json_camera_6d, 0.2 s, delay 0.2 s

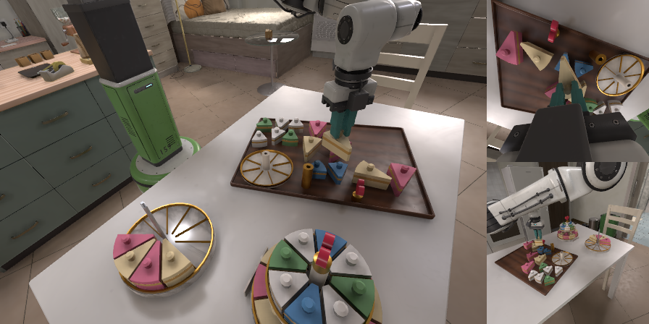R 238 -77 550, 11 75 66, -98 20 -7, 16. Base. Camera 484, -10 -74 -66
{"arm": {"position": [0.238, -0.077, 0.550], "rotation": [0.190, 0.633, -0.750, -0.976, 0.204, -0.075], "gripper": 0.016}, "base": [0.000, 0.000, 0.000]}

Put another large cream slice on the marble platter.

{"arm": {"position": [0.139, -0.052, 0.540], "rotation": [0.374, 0.588, -0.717, -0.922, 0.321, -0.218], "gripper": 0.012}, "base": [0.000, 0.000, 0.000]}
